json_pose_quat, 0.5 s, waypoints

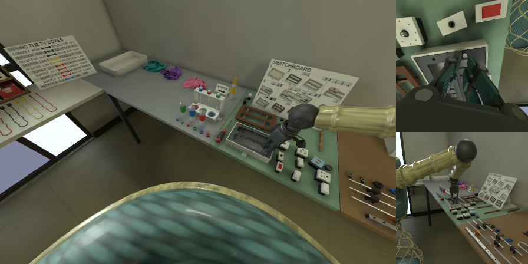R 562 -193 59, 8 10 -99, -76 65 0, 15. Base. Camera 123 23 602, 60 20 -77, 31 -95 0
{"arm": {"position": [0.562, -0.193, 0.059], "rotation": [0.058, -0.418, 0.906, 0.028], "gripper": 0.015}, "base": [0.000, 0.000, 0.000]}

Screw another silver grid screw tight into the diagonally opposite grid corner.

{"arm": {"position": [0.546, -0.189, 0.059], "rotation": [0.039, -0.782, 0.619, 0.054]}}
